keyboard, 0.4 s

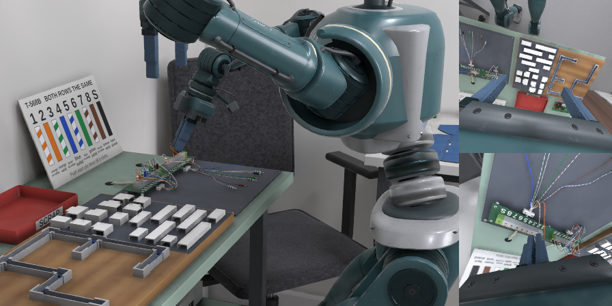R -116 506 1703, -40 90 -17, 41 0 -91, 4. L -108 250 1339, 0 100 0, -35 0 -94, 110. Base. Camera 1376, 0 29 96, 100 -1 0

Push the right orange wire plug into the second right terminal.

R> a8 f3 s3 k1 q1 j2 x4
